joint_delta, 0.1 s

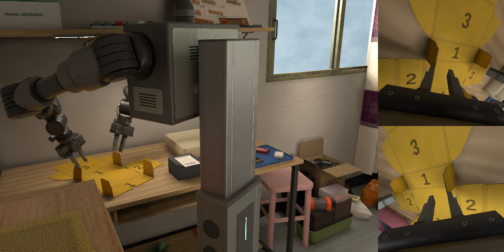R joints 67 21 -86 68 -61 -2 132, 577 -99 97, 0 39 -92, 0 -92 -39, 30. L joints 70 21 -92 70 -58 2 135, 576 99 97, 0 -40 -92, 1 -92 40, 30. Torso joints 821. Base. Camera -579 758 593, 61 -74 -27, -78 -63 -3

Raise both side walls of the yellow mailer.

R491565500620455433553523 L499564495619457427549523 B500500500
